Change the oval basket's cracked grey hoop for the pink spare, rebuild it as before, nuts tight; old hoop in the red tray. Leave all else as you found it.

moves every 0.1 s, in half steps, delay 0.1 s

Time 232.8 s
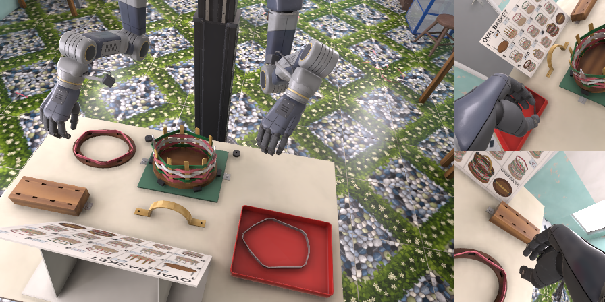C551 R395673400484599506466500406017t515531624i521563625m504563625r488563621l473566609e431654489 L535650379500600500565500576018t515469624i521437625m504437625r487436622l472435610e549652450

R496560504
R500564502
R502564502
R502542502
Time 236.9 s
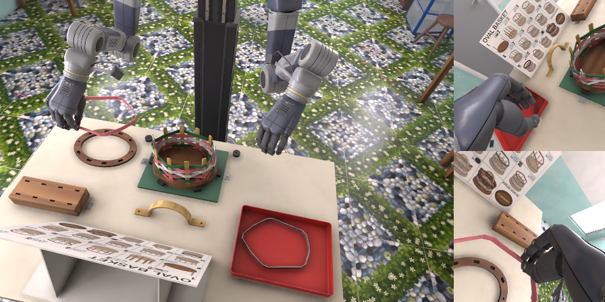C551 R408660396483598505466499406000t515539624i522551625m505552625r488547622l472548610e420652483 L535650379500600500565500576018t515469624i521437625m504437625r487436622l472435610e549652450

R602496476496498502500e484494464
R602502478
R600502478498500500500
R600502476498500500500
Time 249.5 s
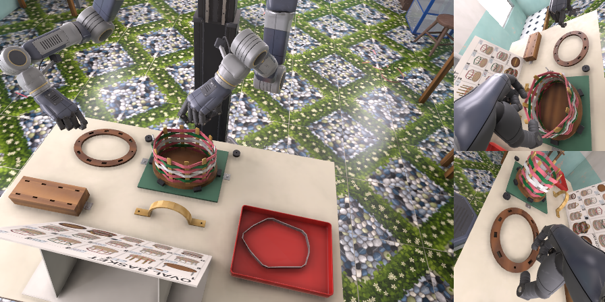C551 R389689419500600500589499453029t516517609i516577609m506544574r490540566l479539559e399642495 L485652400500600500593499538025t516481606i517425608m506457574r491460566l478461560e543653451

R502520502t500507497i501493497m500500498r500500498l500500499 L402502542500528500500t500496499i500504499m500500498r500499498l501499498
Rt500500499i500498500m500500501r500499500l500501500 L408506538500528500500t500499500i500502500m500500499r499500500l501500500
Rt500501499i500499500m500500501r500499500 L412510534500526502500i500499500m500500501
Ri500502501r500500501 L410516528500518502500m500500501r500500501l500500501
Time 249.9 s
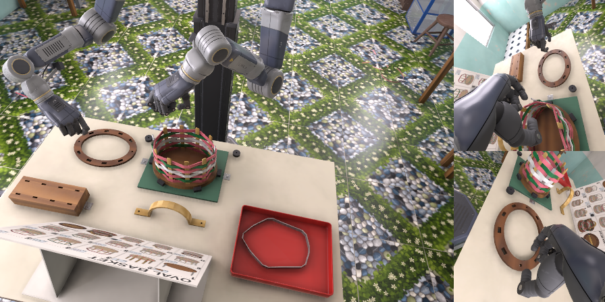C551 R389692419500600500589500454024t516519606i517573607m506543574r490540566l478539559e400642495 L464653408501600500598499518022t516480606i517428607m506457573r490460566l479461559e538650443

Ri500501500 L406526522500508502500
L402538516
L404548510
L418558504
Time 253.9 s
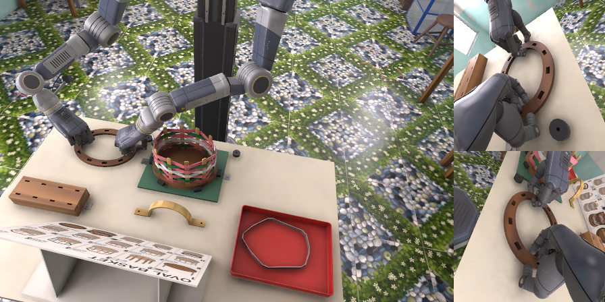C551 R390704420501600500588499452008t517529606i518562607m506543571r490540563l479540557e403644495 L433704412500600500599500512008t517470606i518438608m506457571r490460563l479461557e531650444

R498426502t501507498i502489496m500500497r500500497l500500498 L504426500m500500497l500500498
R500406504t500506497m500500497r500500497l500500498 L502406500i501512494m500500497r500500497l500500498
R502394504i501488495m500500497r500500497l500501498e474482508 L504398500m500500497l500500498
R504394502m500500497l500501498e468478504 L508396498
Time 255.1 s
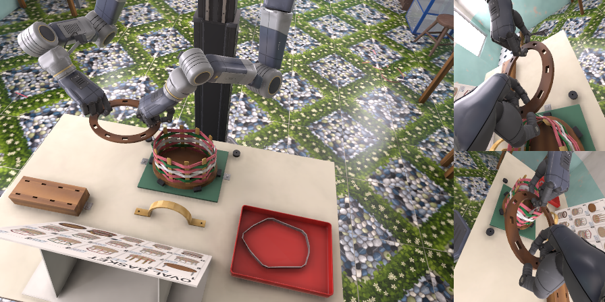C551 R417665413500600500588500452008t517531606i518562609m506545563r490541556l478542551e400643492 L461665404499600500599501512008t518470606i518438609m506456563r490458557l478458552e538651445

R600500474 L602502474500498498500
R602502474 L604504472
R602502474 L604504472
R600502474e504500458 L602502474
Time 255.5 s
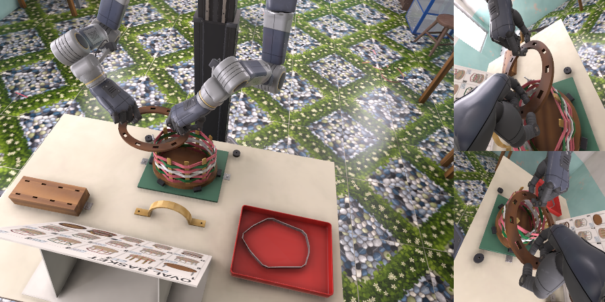C551 R439665407500600500588500452008t517531606i518562609m506545563r490543556l478542551e405646486 L482665398500600500599500512008t517470606i518438609m506455562r490457556l478458551e544653453

R590500476 L594502476
R576500480 L578502480
R544500490 L546502488
R514500498 L516500496
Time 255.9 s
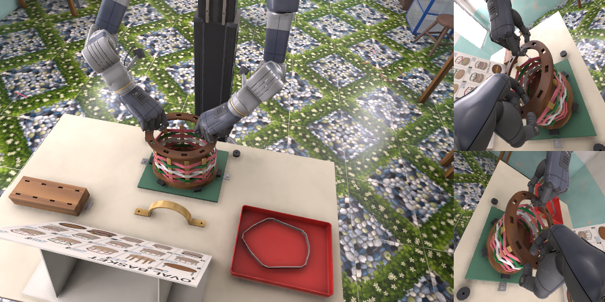C551 R457666402500600500588500452008t517531606i518562609m506545563r490543556l478542551e406646476 L501666393499600500599501512008t517470606i518438609m506455562r490457556l478458551e546654456

hold
hold
R496510502486500502500 L498508498486500502500
R496518500476500504500 L498516498476500504500
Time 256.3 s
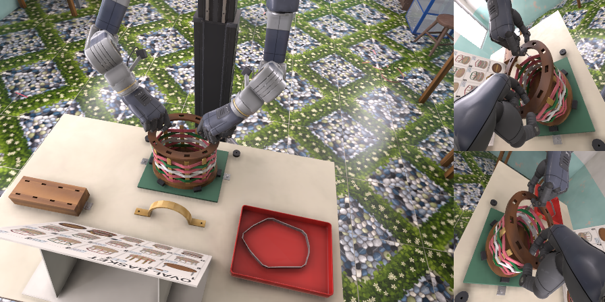C551 R457667401500600496588498452008t517531606i518562609m506545563r490543556l478542551e408647478 L501666393499600497599501512008t517470606i518438609m506455562r490457556l478458551e546654457

R496512500482500502500 L500512500482498502500
L500504500
R498504500 L498504498
R498508500 L498508498
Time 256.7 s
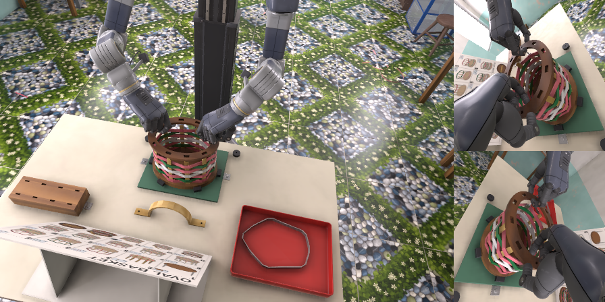C551 R457668401499599488588495453008t517531606i518562609m506545563r490543556l478542551e412649483 L501668393499599489599503512008t517470606i518438609m506455562r490457556l478458551e546654462

R498508502 L500508500
R498506504 L500506502
Rt500505498i503487493
R498502502
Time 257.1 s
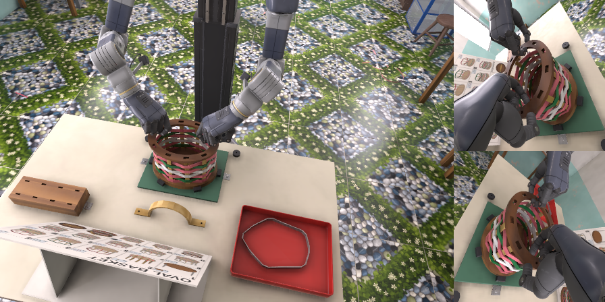C551 R457670401499599488588495453008t517531606i518562609m506545563r490543556l478542551e413649484 L501670393499599489599503512008t517470606i518438609m506455562r490457556l478458551e545654463

hold
hold
R498506502 L500510500
R500516502500500502500 L502518500
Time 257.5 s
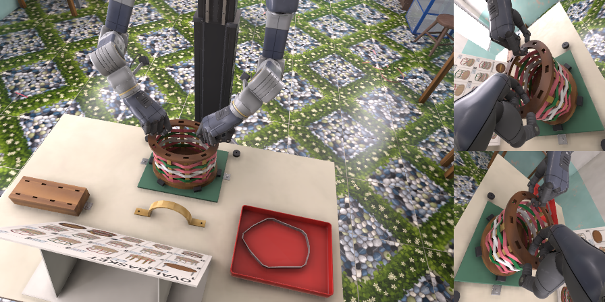C551 R457671400499599488588495453008t518530607i519562609m506545563r490543556l478542551e413650484 L500671393499599489599503512008t517470606i518438609m506455562r490457556l478458551e545654463

R500520502 L502522502500500502500
R498518502t499504498i500490494 L500520500t499497499i502510495
R498512502t500501499i500497498 L500512500498498502500t500499499i501504498
Rt500499500i500501500 Lt500501500i500499500
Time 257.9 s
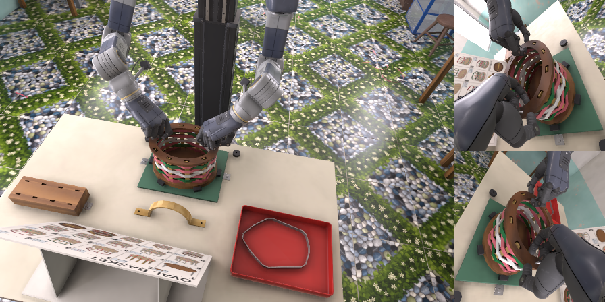C551 R457674400498599488588496453009t517530607i518562609m506545563r490543556l478542551e415650485 L501674393498599489599504512008t517470607i518438609m506455562r490457556l478458551e545655466

Rt501497500i501502500 Lt500502500i500498500
Rt500496500i501503500 L498500502500500500500t500504500i500497500
Rt500495500i501504500 L498500502t499505500i499496499
Ri499506499m500499505r500498504l501498503 Lt500504500i499494499m500501505r500502504l500501502
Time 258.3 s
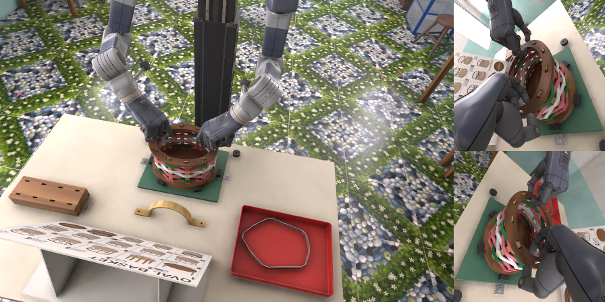C551 R457674400498599488588496453014t518526606i520566609m506545563r490543556l478542551e415650486 L501675393498599488599504513014t517473606i518434609m506455562r490457556l478458551e545655466

Ri498504499m500498507l501497504 Li499496499m500502507r500501503l500502505
Rm500498507r500498507l500499503 Lm500501508r500502507l500501504
Rm500500506l501498503 Lm500500506r500500504
R500496502t499496500i499504500m500500505r500500504l501498503 L500498502t499504500i499496500m500500505r500500504l500500502
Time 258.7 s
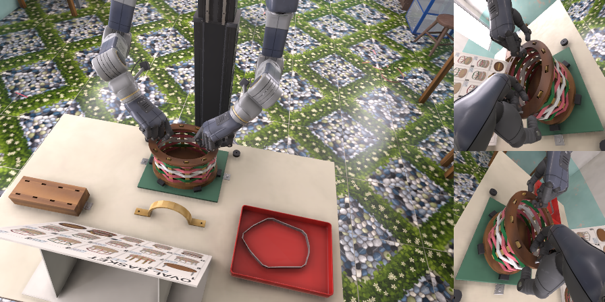C551 R457674400498599488588496453017t518524607i518570608m506543571r490540562l478540555e415650486 L500675393498599488599504513017t517476606i517430608m506456571r490459562l478460556e545655466

R500484502r500500502l501498503 L500486502r500500502
R500470502t499496500r500500502l500500502 L500474502t499504500r500500502
R502456502r500500502 L500464502l501500502
R500450502l500501501 L502456502r500500502
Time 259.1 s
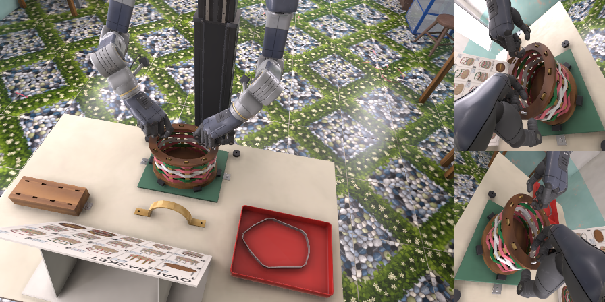C551 R457669400498599488588496453024t516520607i517574608m506543574r490540565l479538558e412649483 L500670393498599488599504513023t516480606i516426608m506457574r490459564l478460558e545654464

R498456502l500500501 L502450500r500501501
R494464502l500500501 L500452502r500501501l500501501
R486474502500506500500 L500470502
R476482502502516498500
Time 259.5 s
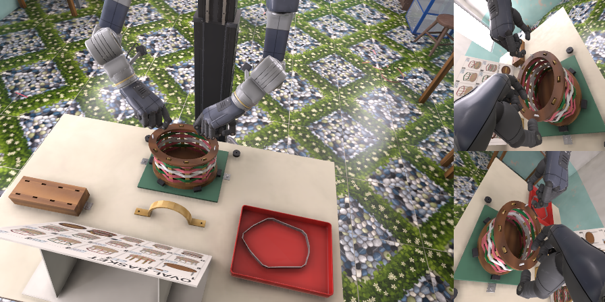C551 R455661400498599488587496451024t516520607i517574608m506543574r490540566l479539559e408647479 L500661393498599488599504513024t516480606i516426608m506457574r490460566l479461559e546654458

R462484502504526498500
R448482502504532498500
R438482502504536498500e496498518
R438482500506536496500e494496514
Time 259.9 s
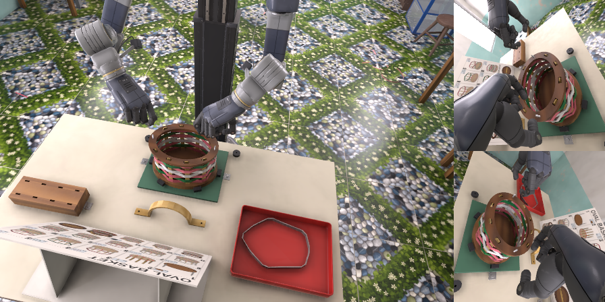C551 R446658401498600491576496435024t516520607i517574608m506543574r490540566l479539559e409648482 L500661393498599488599504513024t516480606i516426608m506457574r490460566l478461559e546654458

R438480500506536496500e494498508
R438482502506536498500e494498506
R438482502504536498500e490496504 L502498502
R440480500504536498500e488494502
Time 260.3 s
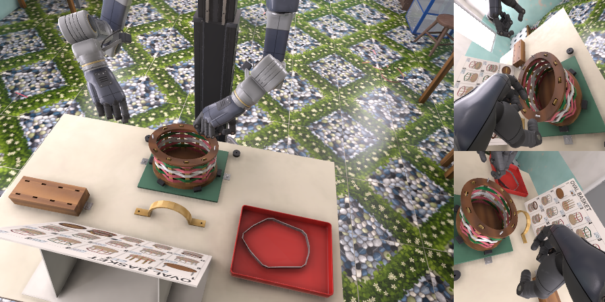C551 R430653401499600497553498415024t516520607i517574608m506543574r490540566l479539559e407647485 L500661393498599488599504513024t516480606i516426608m506457574r490460566l478461559e546654458

R442482500504534498500
R448484502504530498500
R468490502504518498500
hold
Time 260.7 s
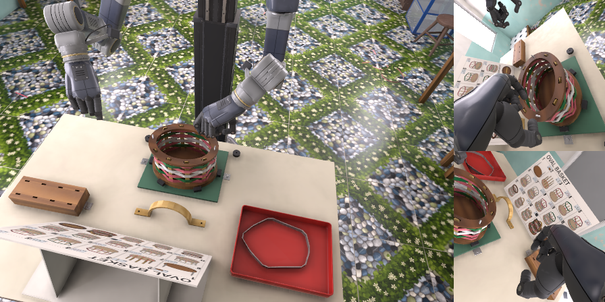C551 R420650401501600500534499406024t516520607i517574608m506543574r490540566l479539559e405646485 L500661393498599488599504513024t516480606i516426608m506457574r490460566l478461559e546654458

hold
hold
hold
hold
hold
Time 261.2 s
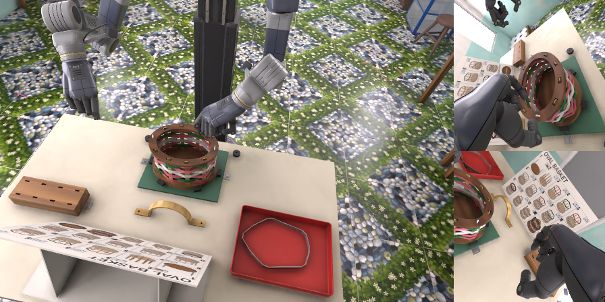C551 R420650401501600500534500406024t516520607i517574608m506543574r490540566l479539559e405646485 L500661393498599488599504513024t516480606i516426608m506457574r490460566l478461559e546654458

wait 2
Lt500500501i500499502m500500501
Lt501504508i500492510m499499512
Lt502515516i501480516m499487534
Lt501526515i505473513m499456547
Lt499526509i507479506m501442538
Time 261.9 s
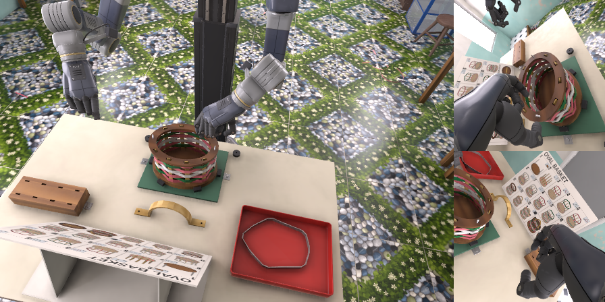C551 R420650401501600500534500406024t516520607i517574608m506543574r490540566l479539559e405646485 L500661393498599488599504513054t518494622i517405624m505444608r490460566l478461559e546654458

Li505489500m501453517
Lt498508499i503497499m501474502
hold
hold
